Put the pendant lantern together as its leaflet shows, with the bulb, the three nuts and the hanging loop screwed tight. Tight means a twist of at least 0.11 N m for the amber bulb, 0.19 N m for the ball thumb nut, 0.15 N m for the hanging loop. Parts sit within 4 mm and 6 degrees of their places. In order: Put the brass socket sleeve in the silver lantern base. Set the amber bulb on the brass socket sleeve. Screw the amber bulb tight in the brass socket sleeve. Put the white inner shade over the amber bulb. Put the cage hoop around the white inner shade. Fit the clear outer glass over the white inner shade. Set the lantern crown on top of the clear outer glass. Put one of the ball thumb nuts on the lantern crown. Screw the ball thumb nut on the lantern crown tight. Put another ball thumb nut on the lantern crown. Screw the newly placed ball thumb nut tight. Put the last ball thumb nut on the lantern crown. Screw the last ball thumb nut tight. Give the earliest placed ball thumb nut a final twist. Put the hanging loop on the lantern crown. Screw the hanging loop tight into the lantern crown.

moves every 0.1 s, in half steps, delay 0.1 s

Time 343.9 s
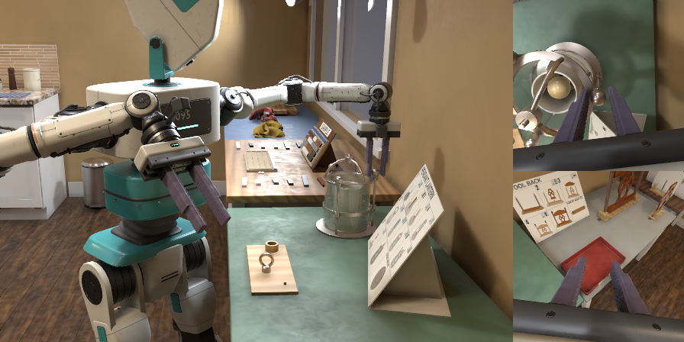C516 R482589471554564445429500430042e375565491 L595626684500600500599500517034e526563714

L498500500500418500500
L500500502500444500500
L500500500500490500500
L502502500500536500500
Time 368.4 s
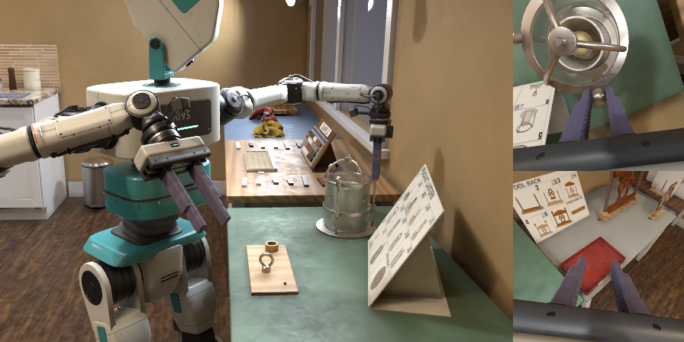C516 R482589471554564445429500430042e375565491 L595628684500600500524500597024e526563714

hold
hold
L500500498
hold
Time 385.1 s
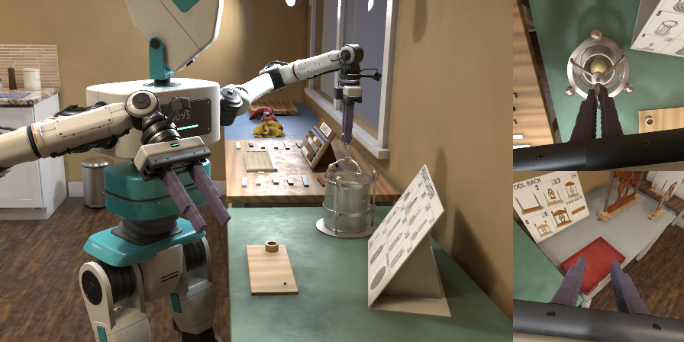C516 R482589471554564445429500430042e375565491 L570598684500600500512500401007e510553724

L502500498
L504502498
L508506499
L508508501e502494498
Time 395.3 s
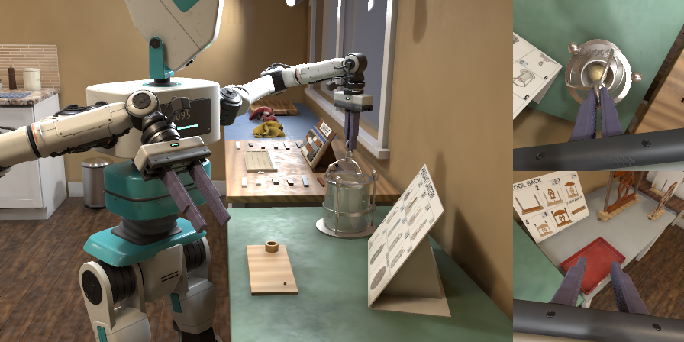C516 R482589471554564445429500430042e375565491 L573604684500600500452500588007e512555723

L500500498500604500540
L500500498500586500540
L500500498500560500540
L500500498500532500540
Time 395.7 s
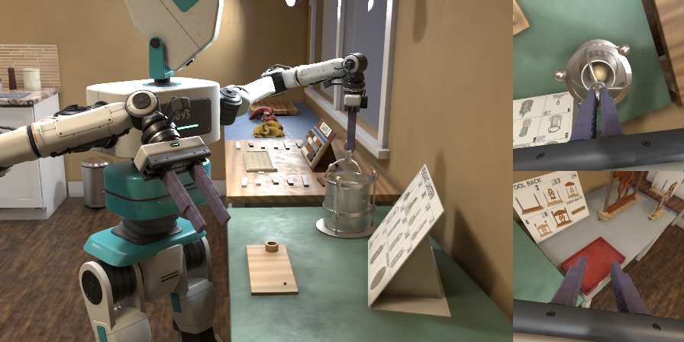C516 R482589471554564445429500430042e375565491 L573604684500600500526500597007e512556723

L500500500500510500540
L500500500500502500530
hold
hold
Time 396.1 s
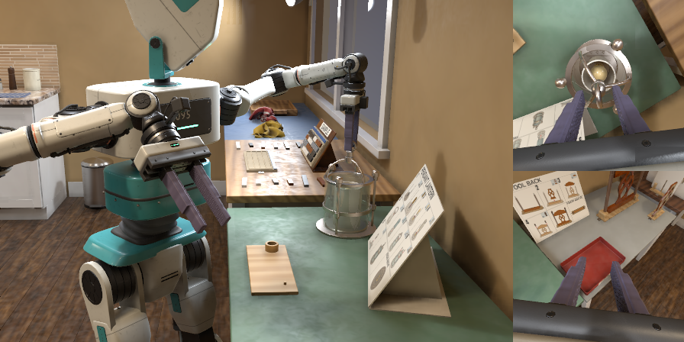C516 R482589471554564445429500430042e375565491 L573604683500600500540500592047e512556723

hold
hold
hold
L500500500500476500500
L500500500500450500500
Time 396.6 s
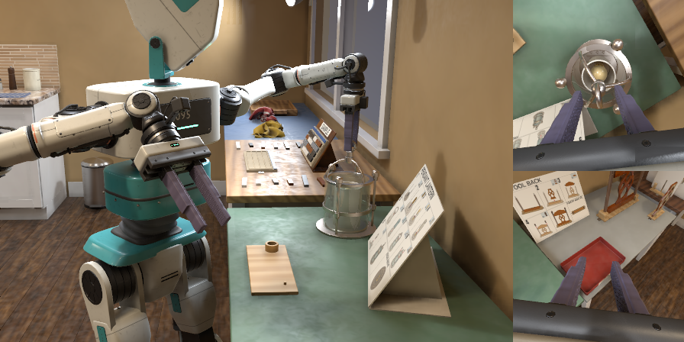C516 R482589471554564445429500430042e375565491 L573604683500600500540500592054e512556723

L500500500500424500500
L500500500500402500500
L500500500500394500500e500502500
L500500500500392500500
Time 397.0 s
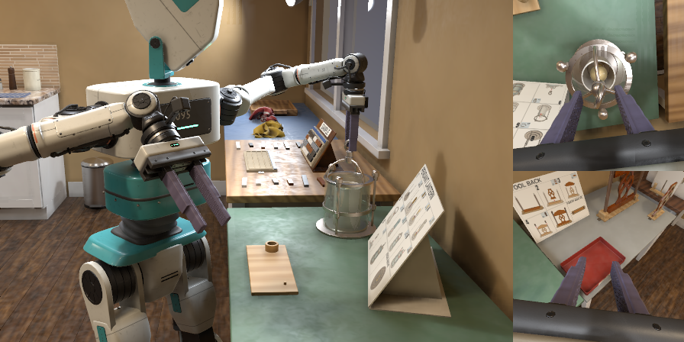C516 R482589471554564445429500430042e375565491 L573604683500600500485500599054e512555723

L500500500500392500500
L500500500500392500500
L500500500500392500500
L500500500500392500500e500500500
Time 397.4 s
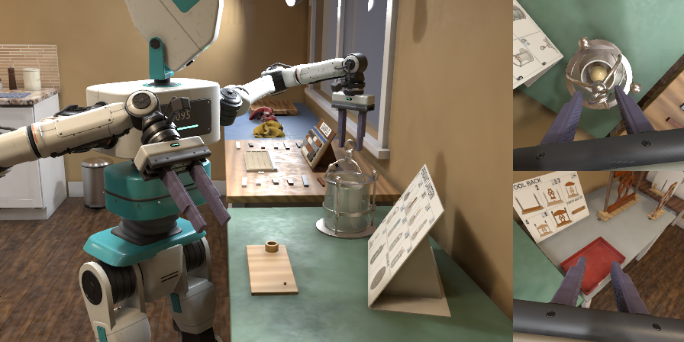C516 R482589471554564445429500430042e375565491 L573604683500600500417500556054e512555723

L500500500500392500500
L500500500500392500500
L500500500500392500500
L500500500500392500500
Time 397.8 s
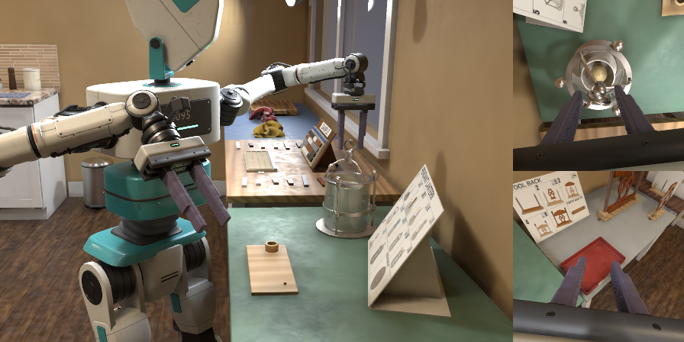C516 R482589471554564445429500430042e375565491 L573604683500600501403500476054e512554723

L500498500500392500500e498496500
L500500500500392500500
L500500500500392498500
L500500500500392500500e496498502
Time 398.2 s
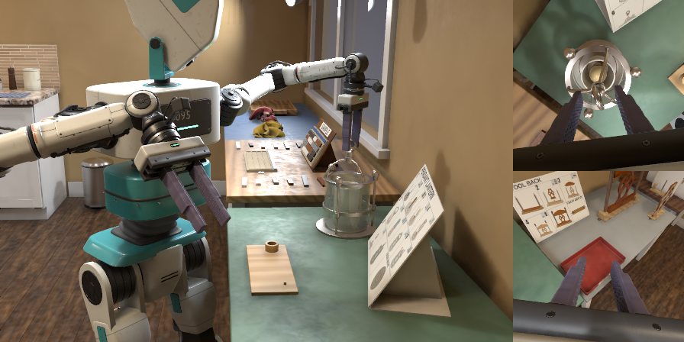C516 R482589471554564445429500430042e375565491 L573604683499600500453500412054e512553723

L500500500500392500500
L500500500500392500500
L500500500500392500500
L500500500500392500500
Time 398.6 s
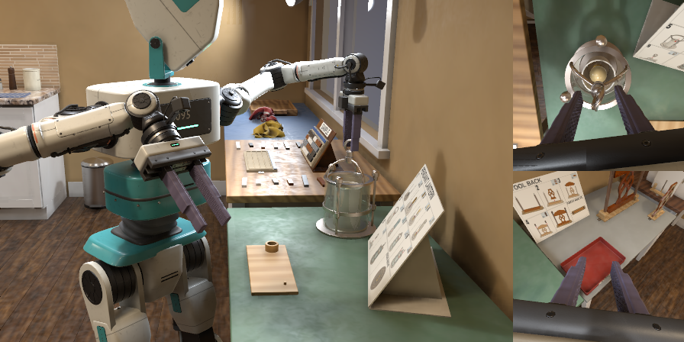C516 R483589471554564445429500430042e375565491 L573604684500600500534500406054e511551723

L500500500500392500500e500494498
L500500500500392500500
L500500500500392500500
L500500500500394500500e500492498
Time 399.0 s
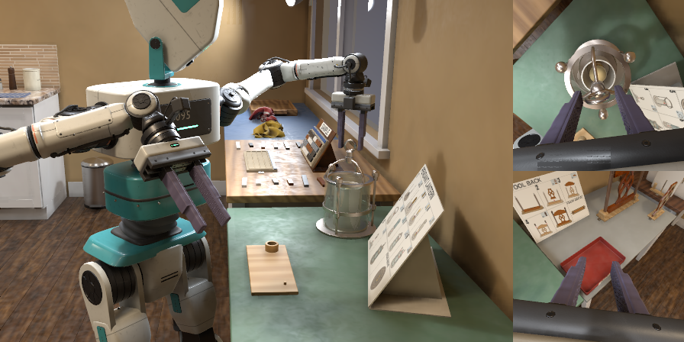C516 R482589471554564445429500430042e375565491 L573604683500600499592500462054e510549723

L500500500500394500500
L500500500500396500460
L500500500500414500460
L500500500500440500460
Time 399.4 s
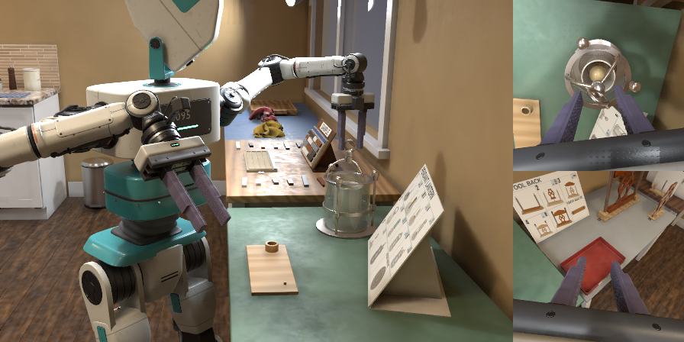C516 R482589471554564445429500430042e375565491 L573604684501600500591499541054e509547723

L500500500500468500500e502502500
L500500500500494500500
L500500500500522502467
L500500500500548500500
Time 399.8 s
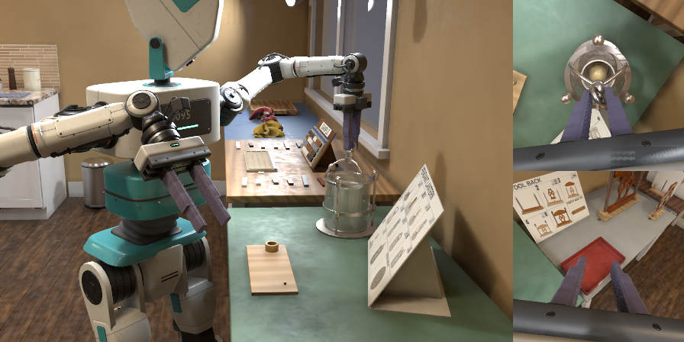C516 R482589471554564445429500430042e375565491 L573604683501600500576499565014e509546723

L502500500500576500500
L502500500500598500500
L502500500500606500500
L502500500500608500500e504516502
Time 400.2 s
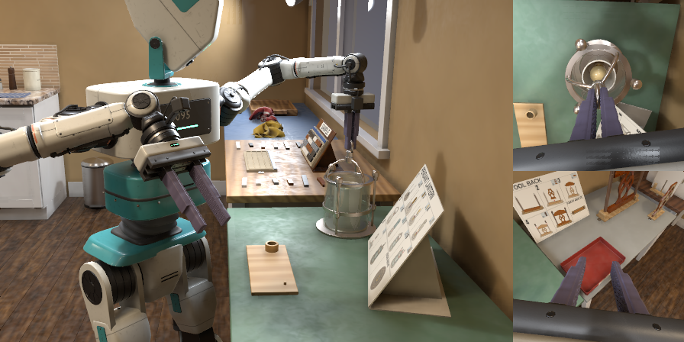C516 R482589471554564445429500430042e375565491 L573604683500600500599500516007e510547723

L502500500500608500500
L502500500500608500500
L502500500500608500500
L504500500500608500500
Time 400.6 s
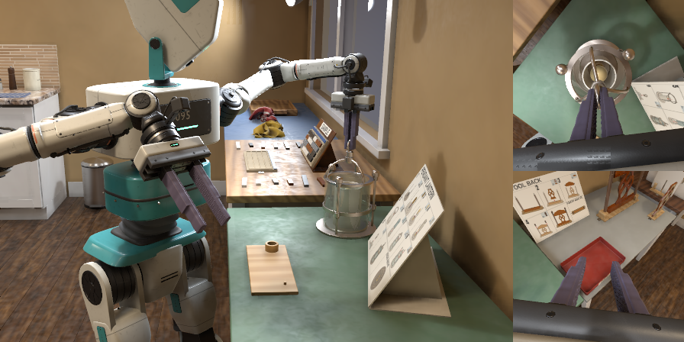C516 R482589471554564445429500430042e375565491 L573604683500600500578500438007e510550723

L504500500500610500500e508514499
L504500500500610500500
L504500500500608500500
L504500498500608500500
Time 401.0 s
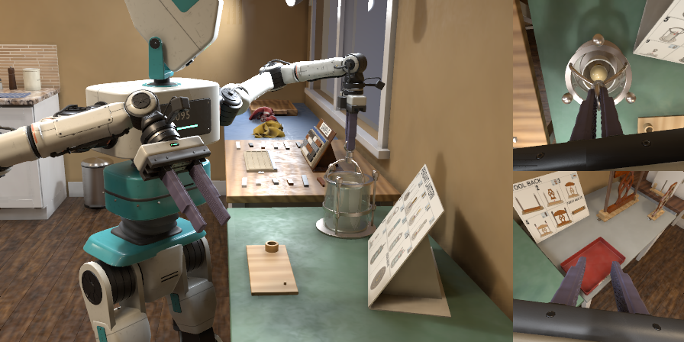C516 R482589471554564445429500430042e375565491 L572604684500600500506500400007e511552723

L504500498500608500500
L504500498500608500500e506514500
L504500498500608500500
L504500498500610500500
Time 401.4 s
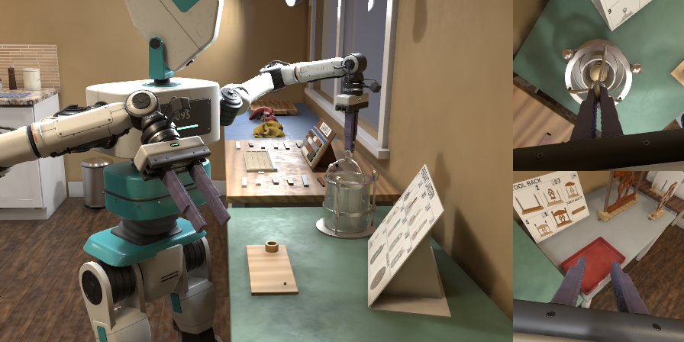C516 R482589471554564445429500430042e375565491 L573604684500600500431500428007e511553723

L504500498500610500500
L504500498500608500500
L502500496500608500500
L502500496500608500500
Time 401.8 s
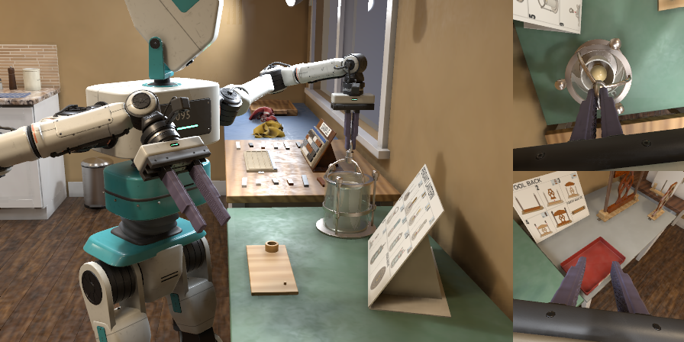C516 R482589471554564445429500430042e375565491 L573604684500600500400500503007e511554723

L502500496500608500500e504510500
L502500496500608500500
L502500498500610500500
L502500498500610500500
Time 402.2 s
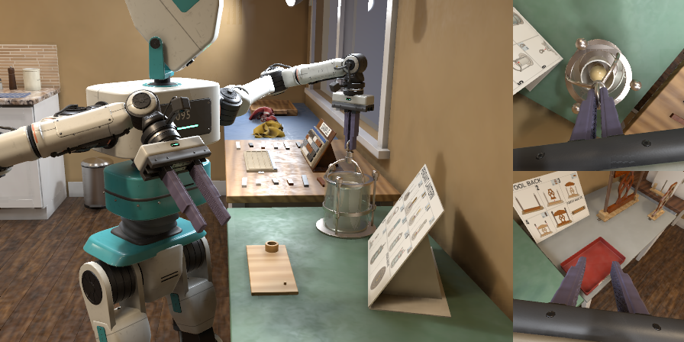C516 R482589471554564445429500430042e375565491 L573604684500600500435500576007e512555723

L502500498500608500500
L500500498500604500540
L500500498500586500540e502508500
L500500498500562500540
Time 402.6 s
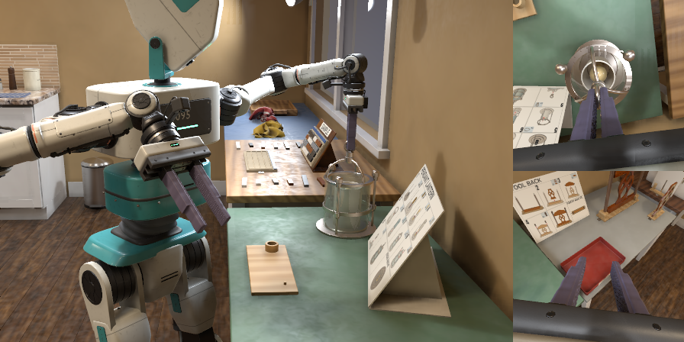C516 R482589471554564445429500430042e375565491 L573605684500600500511500599007e512556723

L500500498500532500540
L500500500500510500523
hold
hold
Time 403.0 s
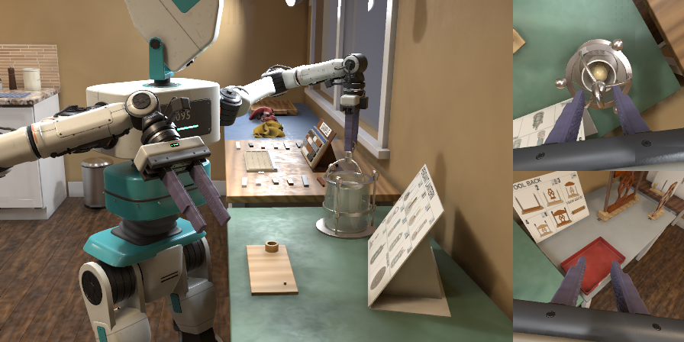C516 R482589471554564445429500430042e375565491 L573604683500600500540500592047e512557723

hold
hold
L500500502500476500500
L500500502500448500500
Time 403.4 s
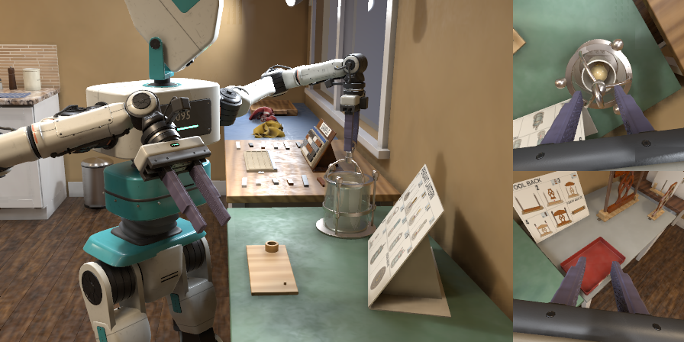C516 R482589471554564445429500430042e375565491 L573605683500600500538500593053e512557723

L500500500500422500500
L500500498500404500500
L500500500500394500500e502504500
L500500500500392500500
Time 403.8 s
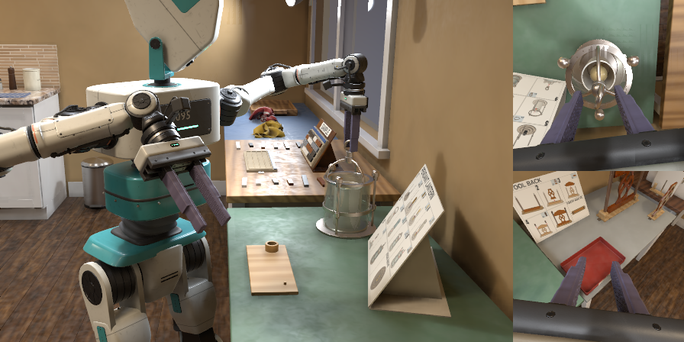C516 R482589471554564445429500430042e375565491 L573605683500600500475500597053e512555723

L500500500500392500500
L500500500500392500500
L500500500500392500500
L500500500500392500500
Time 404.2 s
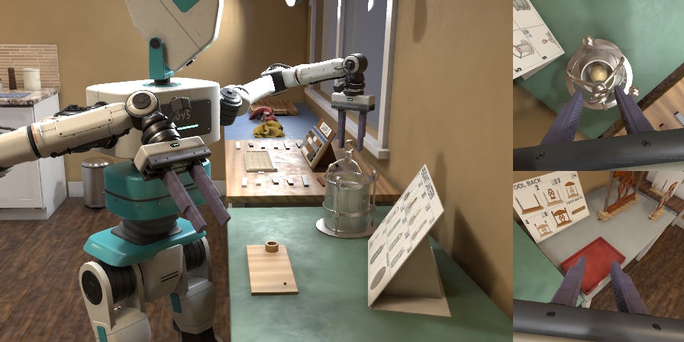C516 R482589471554564445429500430042e375565491 L573605683500600500411500546053e512555723

L500500500500392500500
L500500500500392500500
L500500500500392500500e500500500
L500500500500392500500
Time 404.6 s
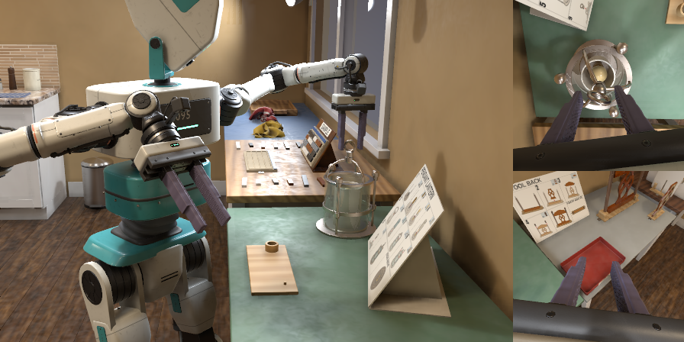C516 R482589471554564445429500430042e375565491 L573605684500600501406500466053e512554723

L500500500500392500500
L500500500500392500500
L500498500500392498500e498496500
L500500500500392498500
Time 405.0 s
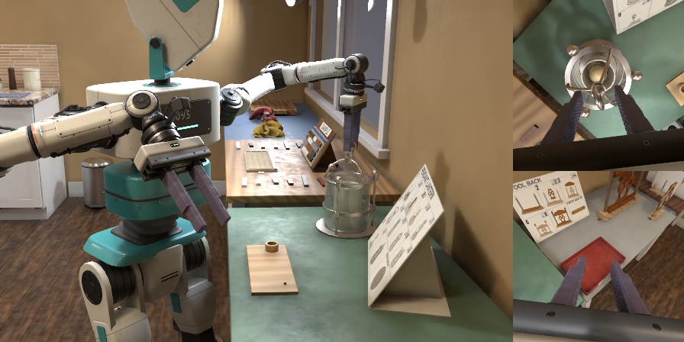C516 R482589471554564445429500430042e375565491 L573605683499600500462500407053e512553723

L500500500500392500500
L500500500500394500500
L500500500500394500500
L500500500500392500500e498496500
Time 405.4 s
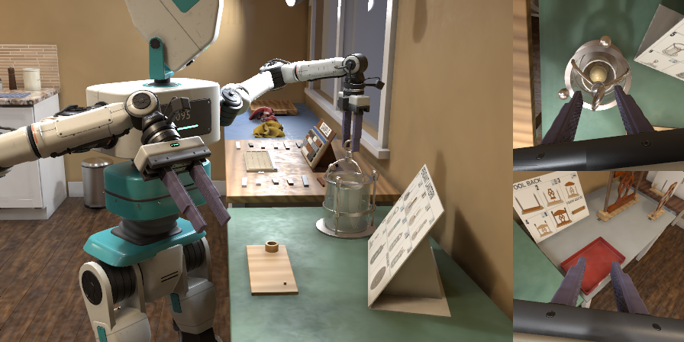C516 R482589471554564445429500430042e375565491 L573605683500600500543500410053e511551723

L500500500500392500500
L500500500500392500500
L500500500500392500500
L500500498500392500500e498496500
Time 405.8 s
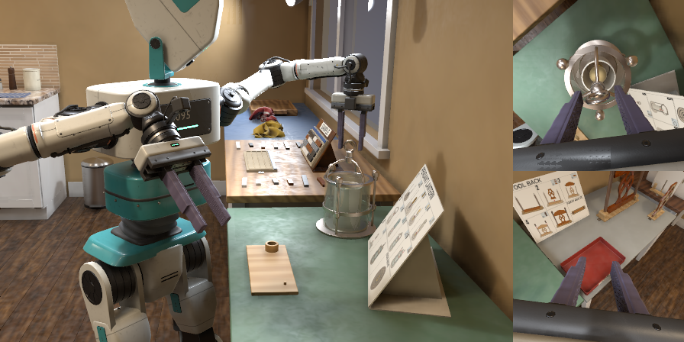C516 R482589471554564445429500430042e375565491 L573605684500600500596500471053e510549723

L500500500500392500500
L500500500500396500460
L500500500500414500460
L500500500500440500460
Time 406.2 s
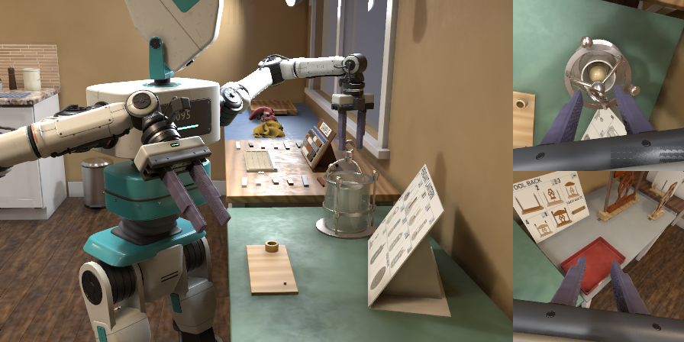C516 R482589471554564445429500430042e375565491 L573604683501600500588499548053e509547723

L500500500498468500500
L500500500498494500460
L500500500500522500472
L500500500500548500500
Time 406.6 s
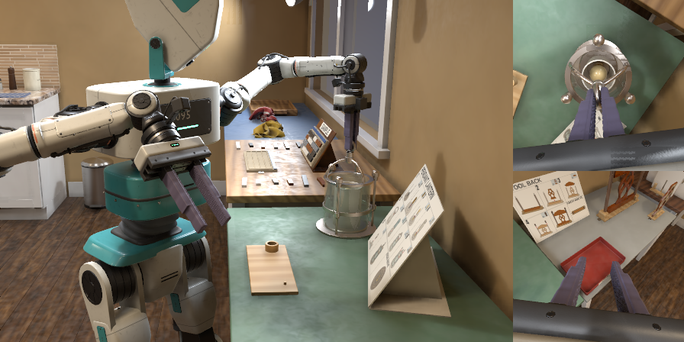C516 R482589471554564445429500430042e375565491 L573605683501600499578500563008e509546723

L500500500500576500500e506516502
L500500500502598500500
L502500502500606500500
L502500502500608500500
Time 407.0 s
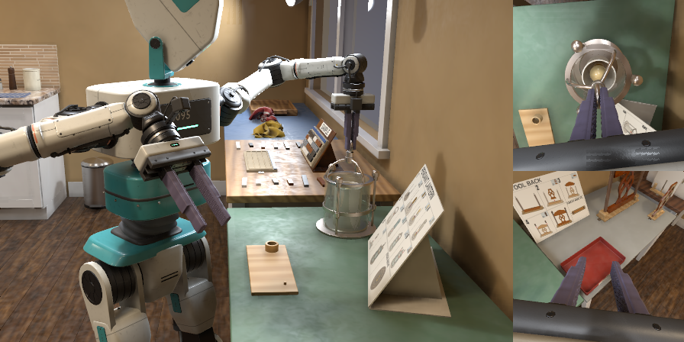C516 R482589471554564445429500430042e375565491 L573605683500600499600500505007e510548723

L502500502500608500500
L502500502500608500500
L504500502500608498500e506512500
L504500500500608498500
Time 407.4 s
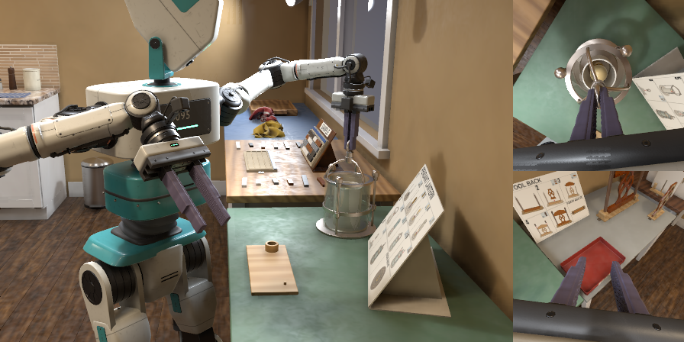C516 R482589471554564445429500430042e375565491 L572605683499600500571500430007e510550723

L504500500500608498500
L504500500500608500500
L504500500500608500500
L506500500500608500500e506512500
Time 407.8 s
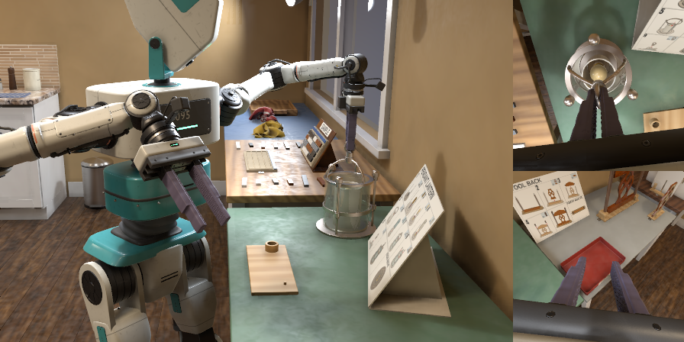C516 R482589471554564445429500430042e375565491 L572605684499600500496500400007e511552723

L506500498498610500500
L506500498498610500500
L504500498500608500500
L504500496500608500500
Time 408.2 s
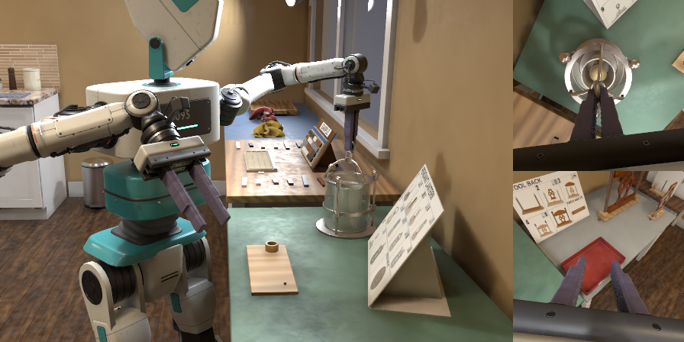C516 R482589471554564445429500430042e375565491 L572605684499600501423500436007e511553723

L504500496498608500500e504512500
L504500496498608500500
L504500496498608500500
L502500496498608500500
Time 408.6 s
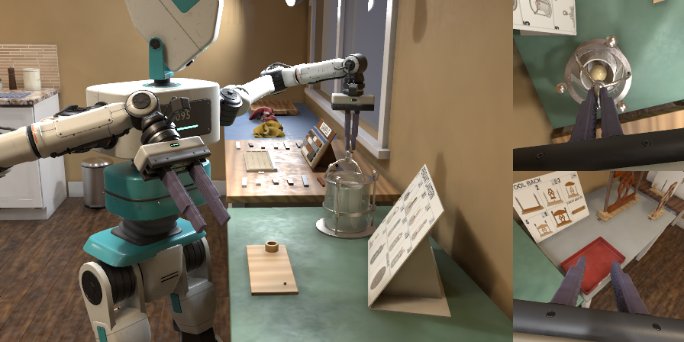C516 R482589471554564445429500430042e375565491 L573605684500600501401500513007e512555723

L502500496498610500500
L502500496498610500500
L502500496500608500500
L500500496500608500500e504510500
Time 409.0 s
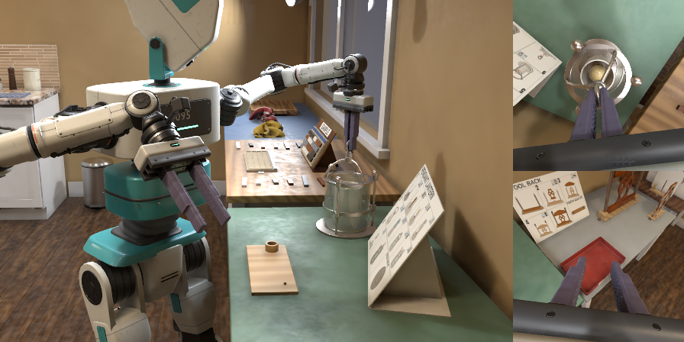C516 R482589471554564445429500430042e375565491 L573605684501600501444500583007e511555723

L500500496500608502500
L500500498500604502540
L500500498500586500540
L500500498500562502540
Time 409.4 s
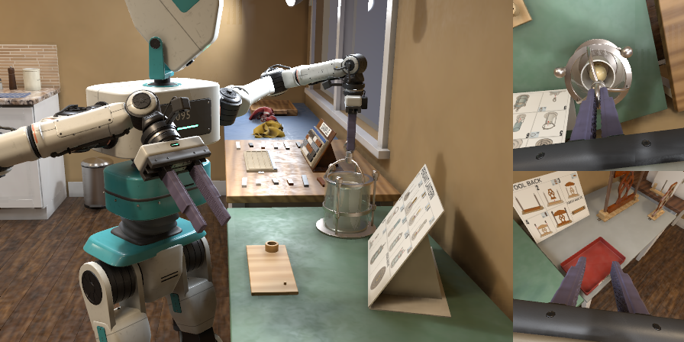C516 R482589471554564445429500430042e375565491 L573605684501600500519500598007e512556723

L500500498500532502540
L500500500500510500540
L498500500500502500521
hold
